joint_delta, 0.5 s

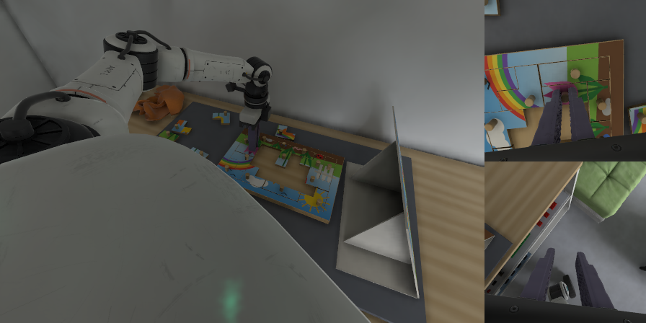R joints 102 63 -74 132 -82 108 98, 360 -271 305, 22 -12 -97, -49 -87 0, 34. L joints 76 66 -95 72 -90 72 127, 474 510 42, 0 0 -100, 85 52 0, 12. Torso joints 383. Base. Head 55 47. Camera 116 65 571, 39 56 -73, 82 -57 0

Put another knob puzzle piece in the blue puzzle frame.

R500501500500500500500500 L511507505510498515503515 B500500500
